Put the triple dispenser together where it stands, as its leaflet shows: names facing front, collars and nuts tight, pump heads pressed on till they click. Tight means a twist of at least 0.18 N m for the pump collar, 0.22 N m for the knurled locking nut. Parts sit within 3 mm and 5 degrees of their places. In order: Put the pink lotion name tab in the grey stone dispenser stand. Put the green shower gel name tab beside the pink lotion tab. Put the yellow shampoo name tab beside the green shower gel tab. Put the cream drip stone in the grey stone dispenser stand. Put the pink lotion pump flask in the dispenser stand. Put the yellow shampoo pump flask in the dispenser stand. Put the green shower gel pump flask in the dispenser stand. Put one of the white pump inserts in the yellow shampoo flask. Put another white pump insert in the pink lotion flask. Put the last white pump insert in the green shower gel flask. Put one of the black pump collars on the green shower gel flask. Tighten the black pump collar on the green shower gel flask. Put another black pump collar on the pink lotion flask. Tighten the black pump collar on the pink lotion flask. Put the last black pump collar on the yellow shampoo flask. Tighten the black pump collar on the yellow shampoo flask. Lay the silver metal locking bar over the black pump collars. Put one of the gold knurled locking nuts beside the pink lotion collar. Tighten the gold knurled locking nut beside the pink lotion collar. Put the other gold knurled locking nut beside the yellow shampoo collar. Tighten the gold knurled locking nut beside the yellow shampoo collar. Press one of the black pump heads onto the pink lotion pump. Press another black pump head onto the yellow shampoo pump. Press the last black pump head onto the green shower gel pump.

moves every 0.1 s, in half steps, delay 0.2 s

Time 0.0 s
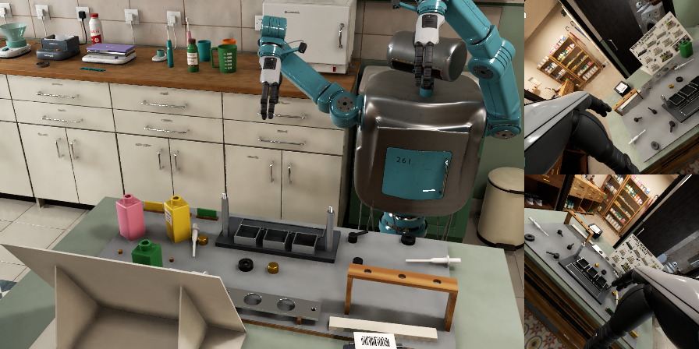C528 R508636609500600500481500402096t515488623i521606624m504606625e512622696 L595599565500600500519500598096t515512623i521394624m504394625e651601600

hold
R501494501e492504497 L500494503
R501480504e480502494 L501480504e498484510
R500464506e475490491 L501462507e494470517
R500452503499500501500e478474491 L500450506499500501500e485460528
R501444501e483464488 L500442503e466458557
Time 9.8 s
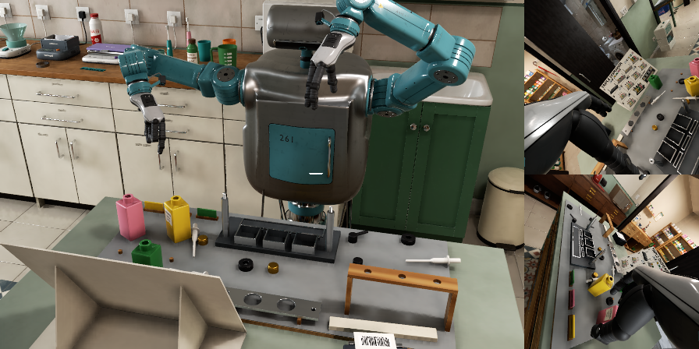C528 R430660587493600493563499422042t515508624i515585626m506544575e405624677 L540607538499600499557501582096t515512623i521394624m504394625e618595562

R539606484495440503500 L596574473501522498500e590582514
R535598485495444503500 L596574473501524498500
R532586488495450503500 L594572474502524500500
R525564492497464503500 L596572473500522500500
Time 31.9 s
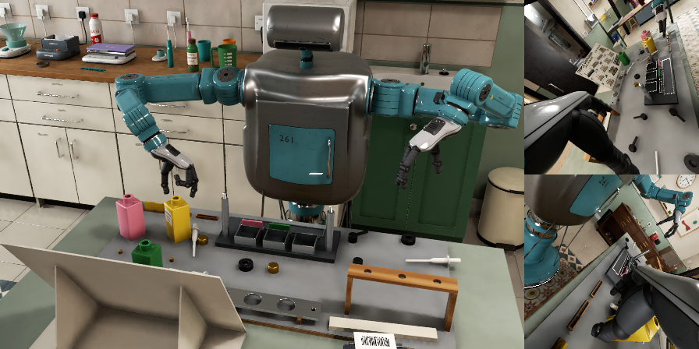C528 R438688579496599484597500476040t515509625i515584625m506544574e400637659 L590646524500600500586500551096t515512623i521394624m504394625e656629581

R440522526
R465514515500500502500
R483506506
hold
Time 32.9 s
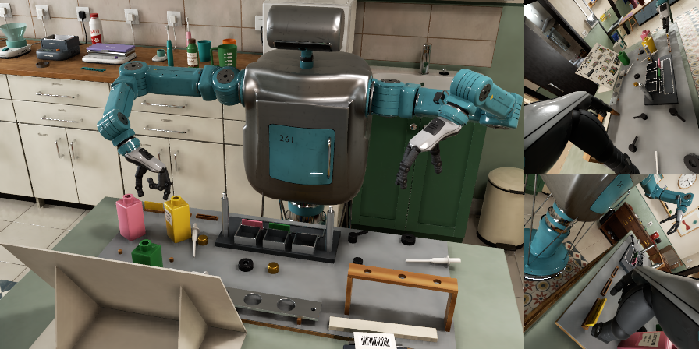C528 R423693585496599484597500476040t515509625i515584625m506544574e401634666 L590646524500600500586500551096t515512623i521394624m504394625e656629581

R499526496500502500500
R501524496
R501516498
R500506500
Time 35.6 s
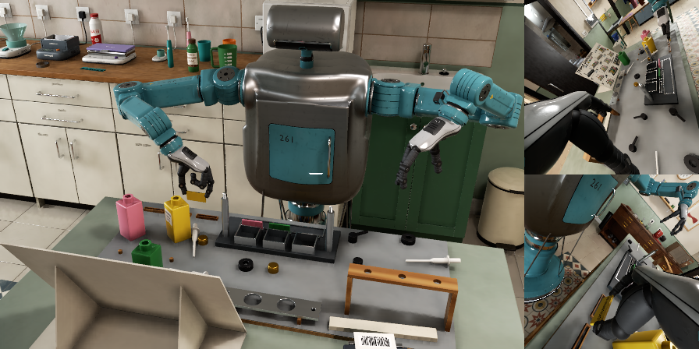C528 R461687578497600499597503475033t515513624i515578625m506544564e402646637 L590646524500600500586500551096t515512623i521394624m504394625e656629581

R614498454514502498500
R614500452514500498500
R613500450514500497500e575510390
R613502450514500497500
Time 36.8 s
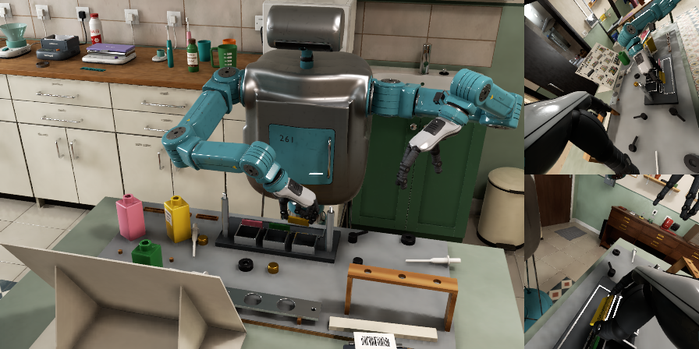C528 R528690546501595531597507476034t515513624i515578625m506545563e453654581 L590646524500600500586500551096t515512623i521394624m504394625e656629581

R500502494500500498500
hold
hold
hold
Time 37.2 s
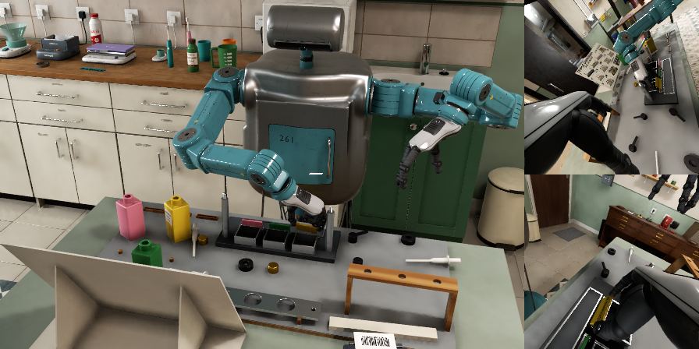C528 R530691543501595532597507475034t515513624i515578625m506545563e455654581 L590646524500600500586500551096t515512623i521394624m504394625e656629581

R501504498498500500500
R503506497498500499500
R503508495
R502506493
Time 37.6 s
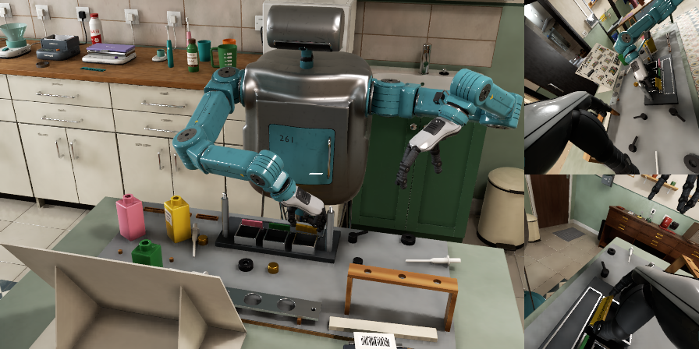C528 R530692542502595531597506475034t515513624i515578625m506545563e455655581 L590646524500600500586500551096t515512623i521394624m504394625e656629581

R504506493
R504506493498500500500
R502502501485498504500e486492502
R503498512469498506500
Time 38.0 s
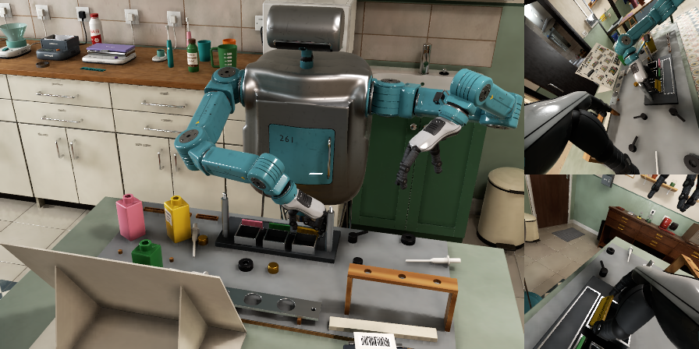C528 R531693541502595530597506475034t515513624i515578625m506545563e456655581 L590646524500600500586500551096t515512623i521394624m504394625e656629581

R502498516462498506500
R502500516462498506500
R500504516462498504500
R498506517463498499500
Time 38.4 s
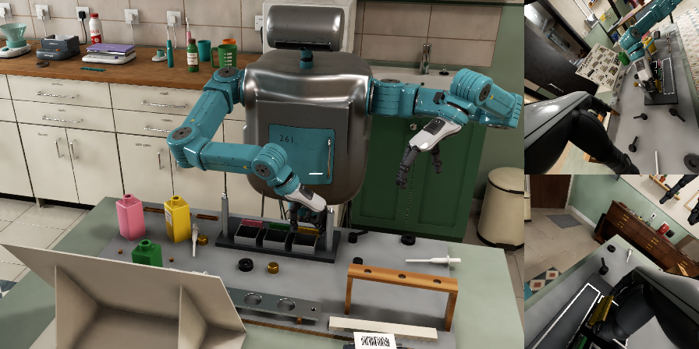C528 R531693543497600505597504475034t515513624i515578625m506545563e449654583 L590646524500600500586500551096t515512623i521394624m504394625e656629581

R499504513477500498500
hold
hold
hold
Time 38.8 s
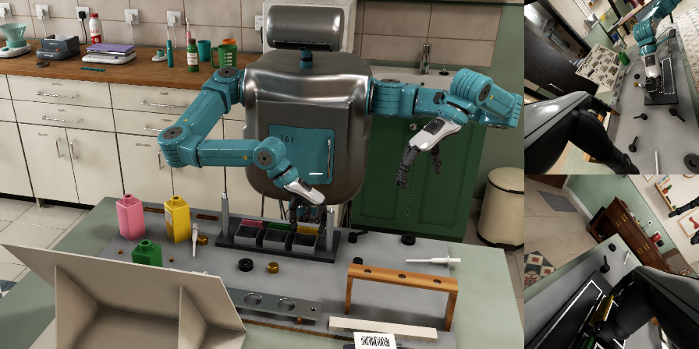C528 R531694544498599487597499475034t515513624i515578625m506545563e444655585 L590646524500600500586500551096t515512623i521394624m504394625e656629581

hold
hold
Li501500500m501500500
Li502500500
Li502500500m502500500
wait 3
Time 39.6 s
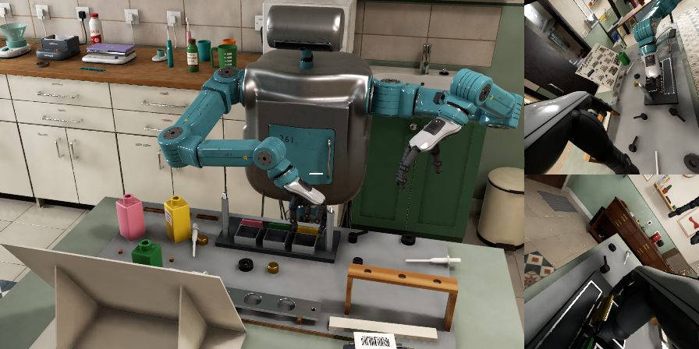C528 R531694544498599488597499475034t515513624i515578625m506545563e444655585 L590646524500600500586500551096t515512623i523394624m506394625e656629581

hold
Rt501512499i501489499 L493508496500498500500t500498501i500506501m500503500
R500502500t500504500i500496500 L481518490500494500500t500492501i500511501m500508500e497496495
Rt500499500i500501500 L464536480498486499500t500488501i501514500m500512500
Rt500499500i500501500 L447552472497480497500t500487501i501512500m500512500
R500498500t500498500i500501500 L431568464497476497500i500512500m500512500
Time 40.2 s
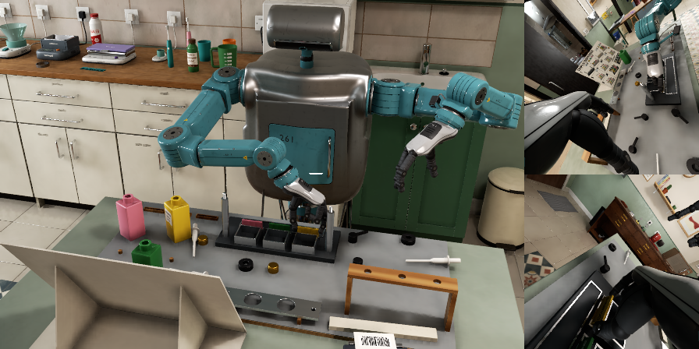C528 R531694544498599487597499475036t515512624i515579626m506545563e444655585 L586650522501600500583500556087t515506624i523406625m506402625e655629579

R500492500t500498500i500502500 L423572458495474497500i500513500m500512500
R500484500t500497500i500503500 L419566451493472498500t500497498i500512500m500512500
R496476501i500504500m500500501 L418556445495470497500t500492499i500505500m500512500e436508436
R484470502500502500500t500499500i500502500m500499505 L417540433495470497500t500490500i500504500m500505500e421502432
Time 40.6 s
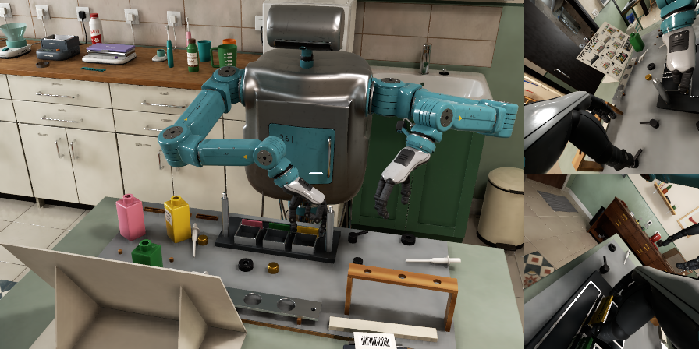C528 R531692544498599488597499475039t515509624i515582626m506545563e444654585 L571665513504600498571499570061t515496625i524422625m506417625e646632569

R468464504502506500500t500501500m500500506 L416522422495470497500t500489500m500505500e406496433
R443458512502512500500m500500506 L415508419495472497500t500497500i500503500e395492438
R420456518502518500500m500500506 L418506416495472495500t501487498i499508499m500509498e385492445
R400456520503524497500m500499505 L427516416495470495500t500497500i499500500m500501500
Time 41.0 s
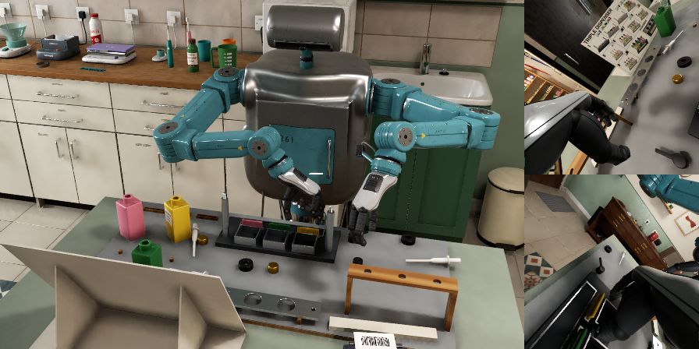C528 R524685546498599488596499471041t515509624i515584626m506544569e438651587 L553671497507600497554499584044t515485625i524426625m506425625e626631554

R392454521505526497500 L440532418495470495500t500493500i500502500m500502500
R388454522506526499500 L458556424497470495500t499501501i501496501m500497501
R388452522504526499500m500500501e428468572 L474576430497472495500
R386452523504526499500e432466579 L487582441497474495500i500498500
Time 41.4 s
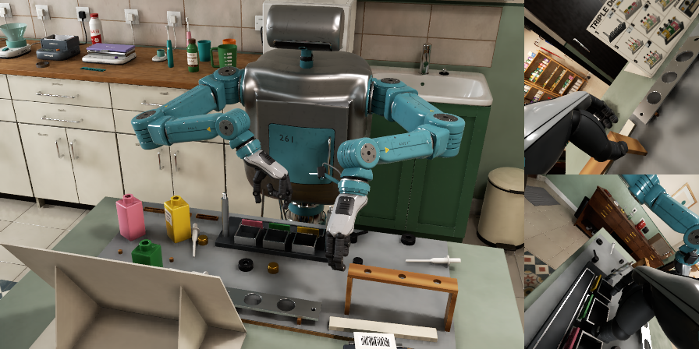C528 R501675550498600491589498454040t515509624i515584626m506543574e421646600 L540678480511599497535499594035t516478624i524428625m506428625e602633547

R386452523506524499500 L494574452495478497500t500501500
R386452523506524499500 L497554466495484497500
R388454522504526499500 L501534479498490499500
R388454522503526497500 L501516489
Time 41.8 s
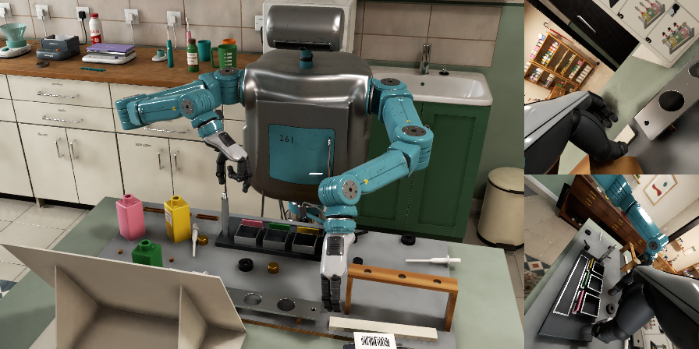C528 R476665555498600494578498438040t515509624i515584626m506543574e407640618 L538693469515599498520499598038t515480625i524427625m506427625e587640546

R386452523505526497500
R386452523506526499500
R388454522504526499500
R398460520504524499500
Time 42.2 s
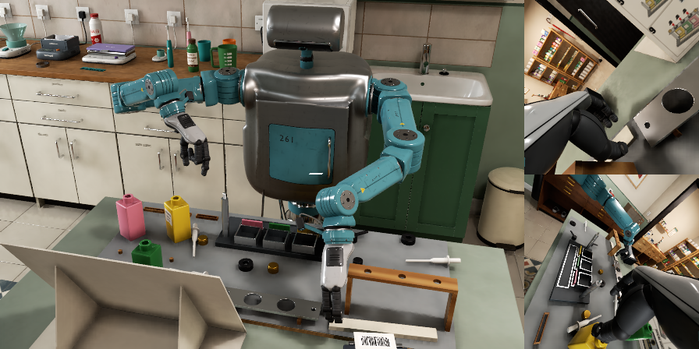C528 R452654560499600498565499424040t515509624i515584626m506544574e401636634 L538695468515599497518500598038t515480625i524427625m506427625e586641547

R413464516504520499500e495484536
R439474512502514500500e498486523
R463484507502508500500e499492513
R482494503
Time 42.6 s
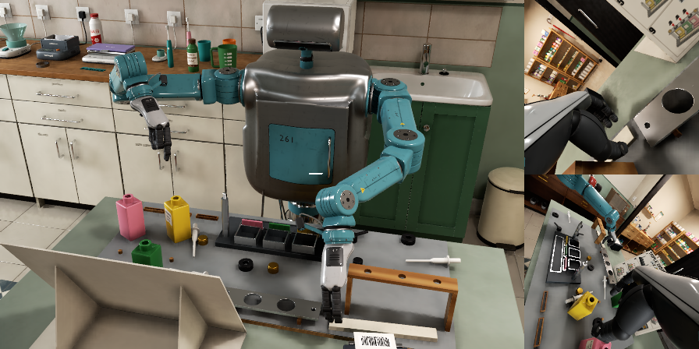C528 R433647564501600500553499415040t515509624i515584626m506544574e400633643 L538695468515599497518500598038t515480625i524427625m506427625e586641547

R494498500500502502500
R500502500
hold
hold
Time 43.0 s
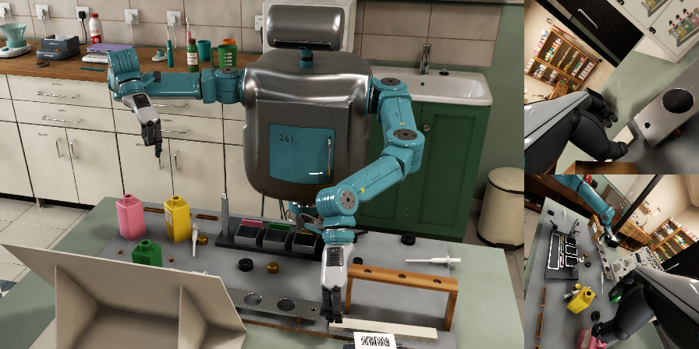C528 R431646564500600500551500414040t515509624i515584626m506544574e400632644 L538695468515599497518500598038t515480625i524427625m506427625e585641547

L500506500
L500514500
L502526501500498498500
L502532501
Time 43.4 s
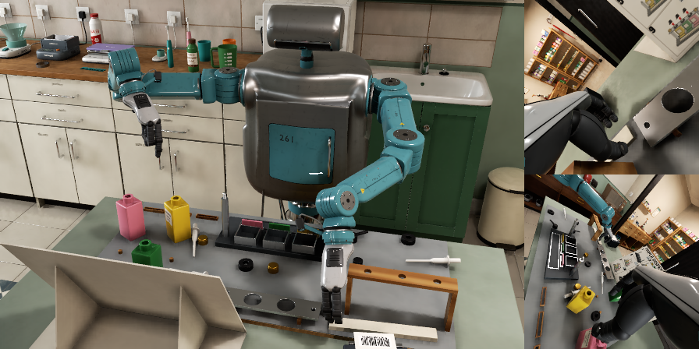C528 R431646564500600500551500414040t515509624i515584626m506544574e400632644 L538696468515599497518500598038t515480625i524427625m506427625e585642547

L500530502
L500520500
hold
hold
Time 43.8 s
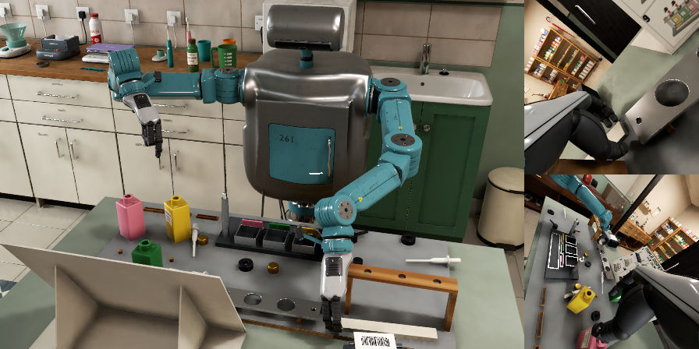C528 R431646564500600500551500414040t515509624i515584626m506544574e400633644 L538702468516599497517500599038t515480625i524427625m506427625e584645547

hold
L502504500t500494500i500506500m500506500
L501506498i500510500m500510500
Lt500494500i500505500m500505500
Lt500495500i500506500m500505500
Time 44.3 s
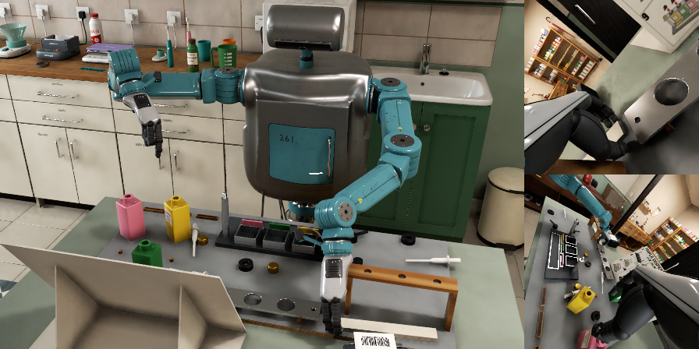C528 R431646564500600500551500414040t515509624i515584626m506544574e400632644 L539703468516599497517500599033t515477625i524429626m506430625e584645547

Lt501487496i499506498m500506497
Lt502474491i498513496m500512495
Lt504466486i498517494m499516492
L500502502m499517492
L499498502t503466486i498519494m499519492
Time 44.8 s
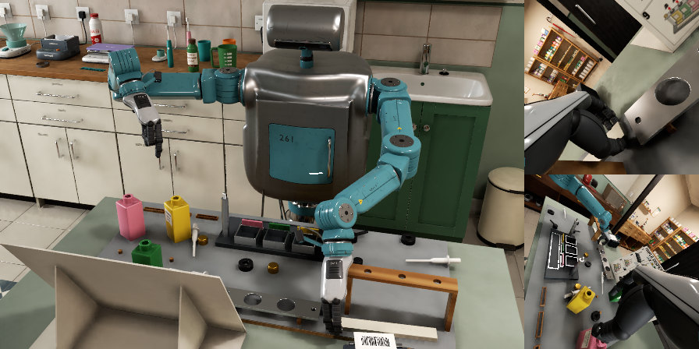C528 R431646564500600500551500414040t515509624i515584626m506544574e400633644 L538703468516599497517500599024t515473624i523433625m507433625e584645547

L498490500
L495478497t503467487i497518494m499518493
R500498500 L492470494t503470488i497516495m499516493
L492474492t503472490i498514496m499515494
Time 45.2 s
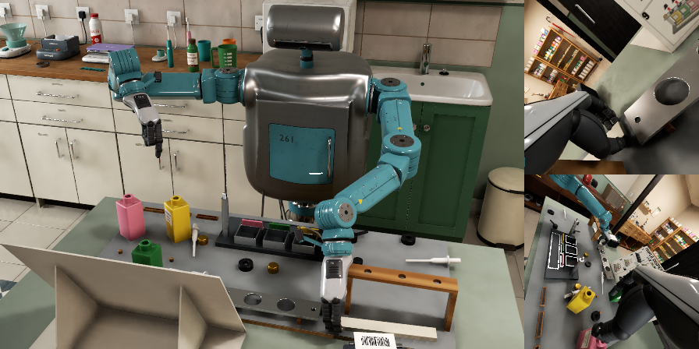C528 R431646564500600500551500414040t515509624i515584626m506544574e400633644 L538701468516599497517500599024t515473624i524434625m507434625e584644547

L494480493t502477492i499512496m499513495
L497490497m499512495
Lt502478493i498511497
hold
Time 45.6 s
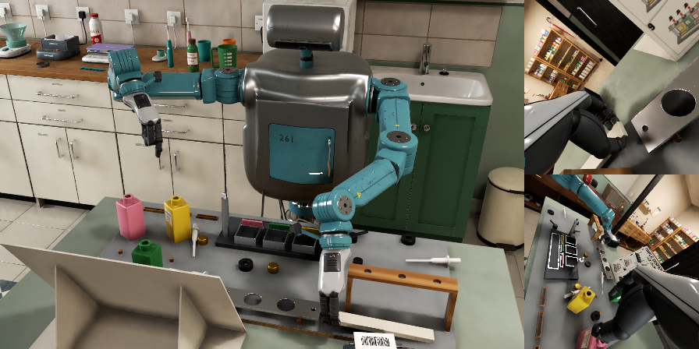C528 R431646564500600500551500414040t515509624i515584626m506544574e400632644 L537697466516599497517500599024t515473624i524434625m507434626e581642547

hold
Lt502476492i498512496m499513494
hold
Lt503474491i498513496m499514494
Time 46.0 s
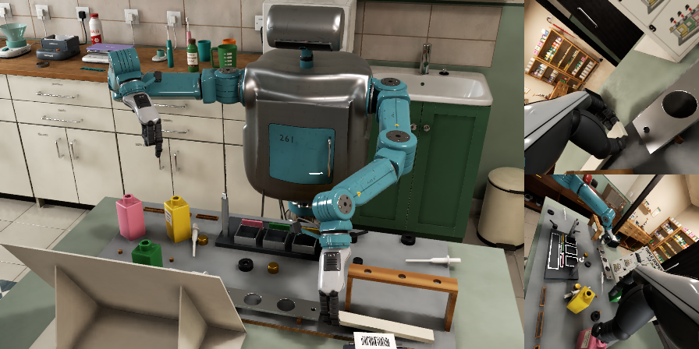C528 R431646564500600500551500414040t515509624i515584626m506544574e400632644 L537697466515599497517500599024t515473624i524434625m507434626e581643547

Lt503471490i498514496m499515494
L500498500t503470489i498515496m498516493
L496494501500500502500
L490490502501500506500
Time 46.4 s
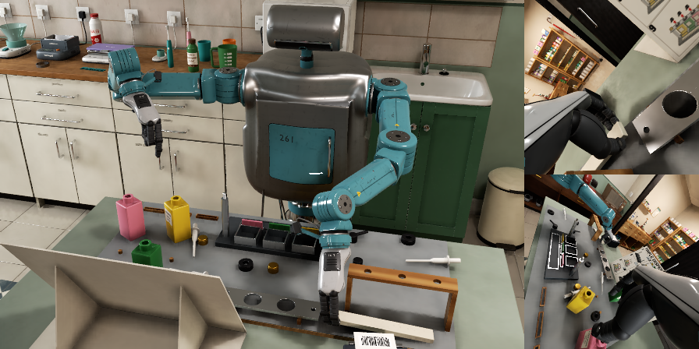C528 R431646564500600500551500414040t515509624i515584626m506544574e400632644 L537697466515599497517500599024t515473624i523434625m507434626e581643547

L479488507501500510500t503471489m500515493
L468488512501500512500t503472490i499514496m500514494e501490498
L454490516501502510500t503473491
L445492518501502506500t502474491i499513496
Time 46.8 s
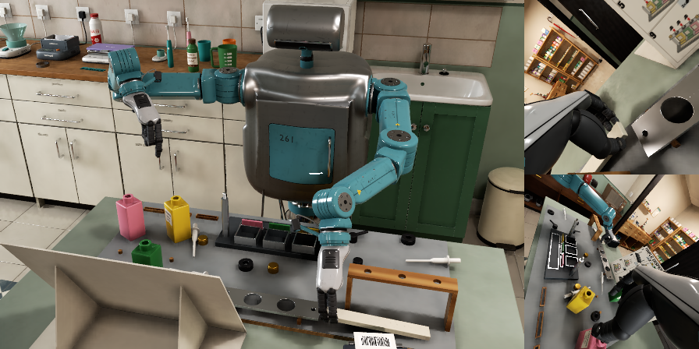C528 R431646564500600500551500414040t515509624i515584626m506544574e400633644 L533695468510600498517500599024t515473624i523434625m506434625e582641547

L441496521501500504500m500513494
L443498521501500504500t502475492i498512497
L451498517t502476492
L460500512m499512495
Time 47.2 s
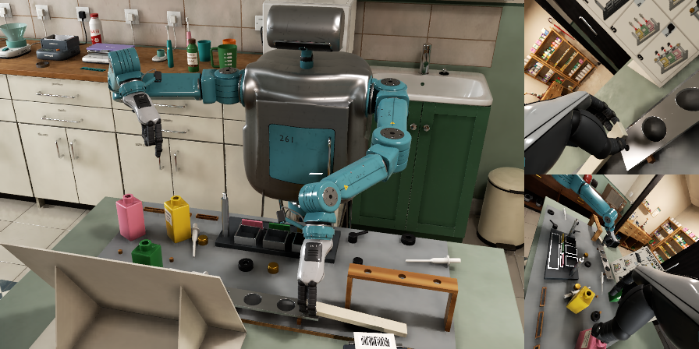C528 R431646564500600500551500414040t515509624i515584626m506544574e400633644 L522693472505600499518501598024t515473624i524434625m506434625e575641548

L471504509t502477493
L483506506499502496500i499511496
L492506502
L498504500499500496500
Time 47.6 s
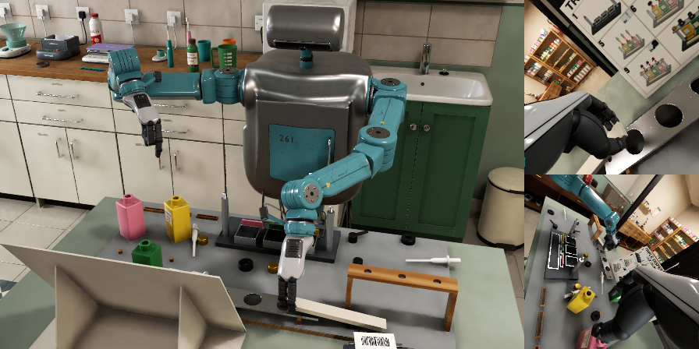C528 R431646564500600500551500414040t515509624i515584626m506544574e400633644 L514694474504600499518500598024t515473624i523434626m506434625e568641550

L500502500t502475492i499512497m500513495
Lt502472490i499513496m500514494
L500500500t502470489i498514496
hold
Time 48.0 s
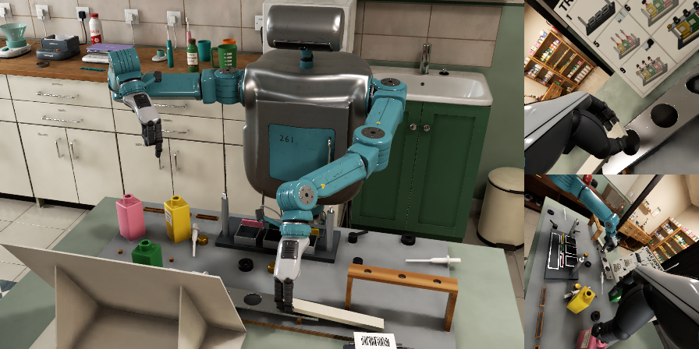C528 R431646564500600500551500414040t515509624i515584626m506544574e400633644 L513695474507600498518500598024t516473624i524434625m506434625e567642551

Lt502471490
Lt502472490
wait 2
L500502500t501486496i499507498m500507497
Lt500499500i500501500m500501500
L500502500t500501500i500499500m500499500
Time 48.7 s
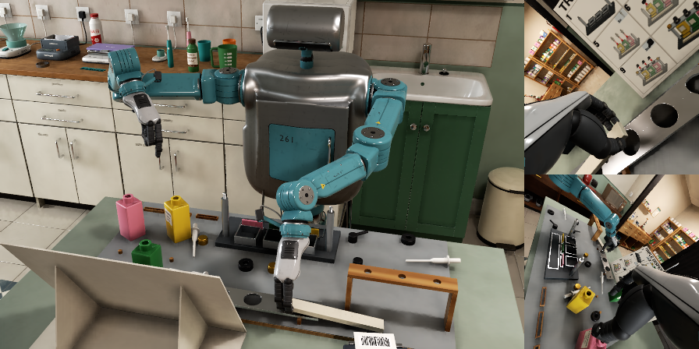C528 R431646564500600500551500414040t515509624i515584626m506544574e400633644 L513695474507600498518500598025t515473624i523434625m506434625e567642551

Lt500501500i500498500m500498500
Lt500501500i500498500m500498500
L500500500t500502500i500497500m500497500
L502496500t500507500i500493500m500493500
L508492498t500506500i500494500
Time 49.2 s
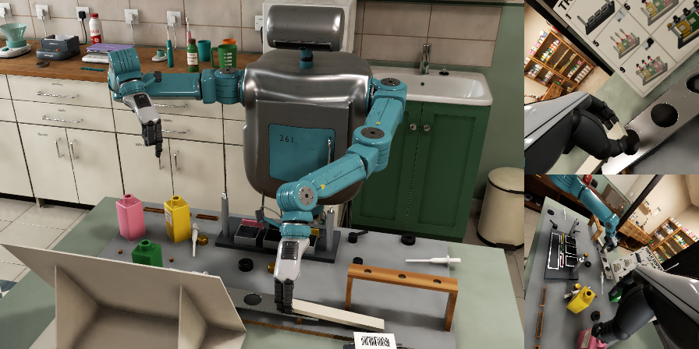C528 R431646564500600500551500414040t515509624i515584626m506544574e400633644 L513695474507600498518500598031t515476625i524431625m506431626e567642551

L522488496500500506500t500504500
L540488494501500512500t500501500
L560494491504500517500
L571502488506500523500e600504487
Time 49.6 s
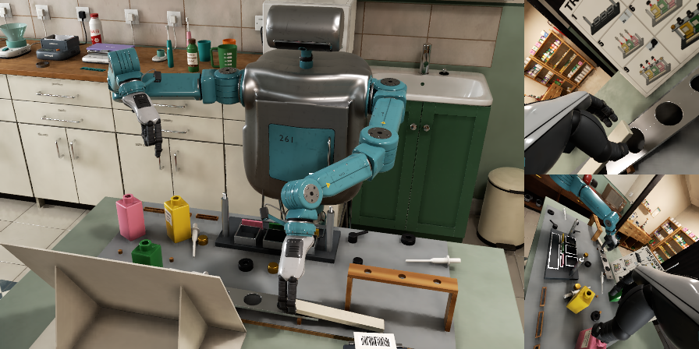C528 R431646564500600500551500414040t515509624i515584626m506544574e400633644 L518693473503600498518501598042t515482625i524425626m506425626e575641548

L573504487506498523500
L567504489504498517500
L547506492502500510500
L528504495
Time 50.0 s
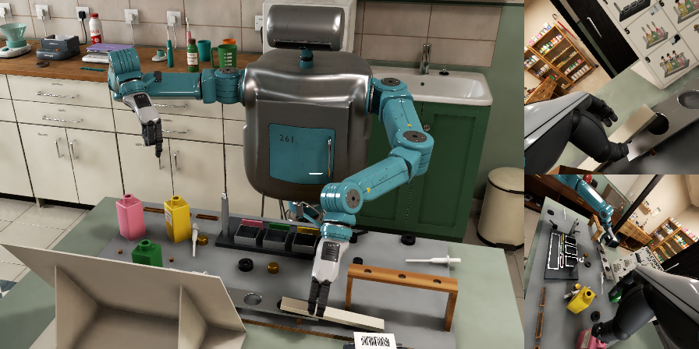C528 R431646564500600500551500414040t515509624i515584626m506544574e400632644 L532693471488599502517501598042t515482625i524425626m506425626e594643547

L512502497500500502500t500499500
hold
hold
L500500500
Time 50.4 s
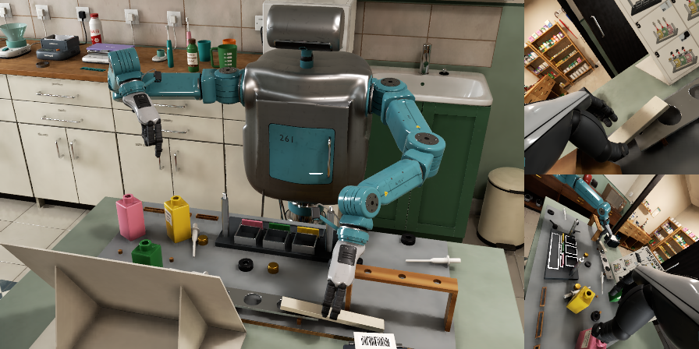C528 R431646564500600500551500414040t515509624i515584626m506544574e400633644 L536694470485599502517501598042t515481625i524425626m506425626e598644547

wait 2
L500508500
L500518500502502500500
L502522500
L500520500502500500500
L500512500
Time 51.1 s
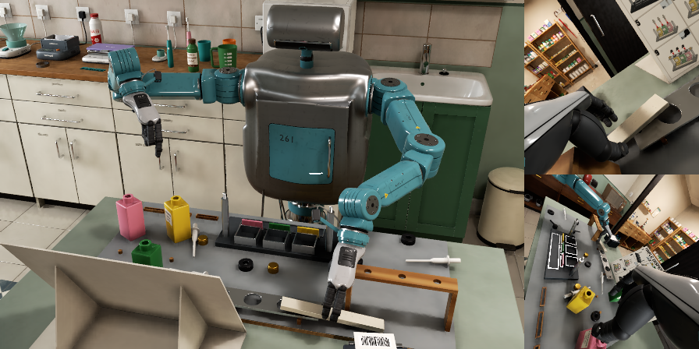C528 R431646564500600500551500414040t515509624i515584626m506544574e400633644 L536696470486599503518500598041t515481625i524425626m506425626e597645547

hold
hold
Lt500497500i500503500m500504500
L500502500t500491500i500509500m500509500
Lt500496499i500502499m500502499
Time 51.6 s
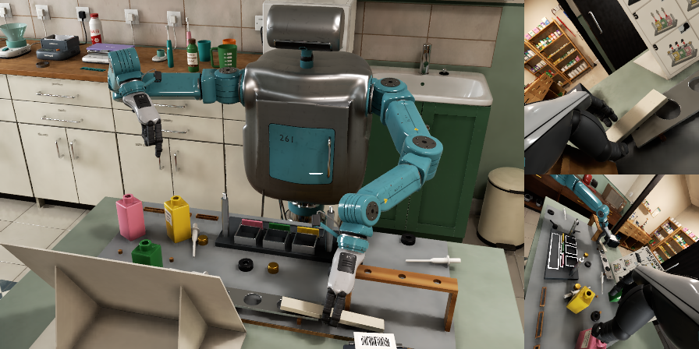C528 R431646564500600500551500414040t515509624i515584626m506544574e400632644 L536698470486599504518499598041t515481625i524425626m506425626e596646547

Lt501485496i499507498m500507497
Lt500497500i500505500m500505500
Lt500503501i500498501m500499501
L500500500t501489497i500504499m500505498
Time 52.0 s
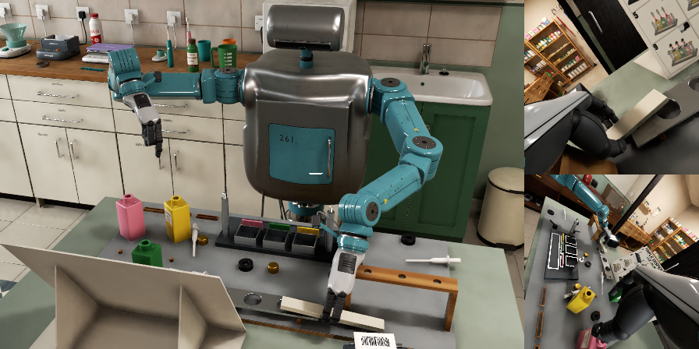C528 R431646564500600500551500414040t515509624i515584626m506544574e400633644 L536699470486599504518499598026t516473623i523431625m507431624e596646547

Lt503474491i499510497m499510495
L498496500t503467486i498515495m499515493
L494488500t503469487
L484478502t503469488i498517495m499517494
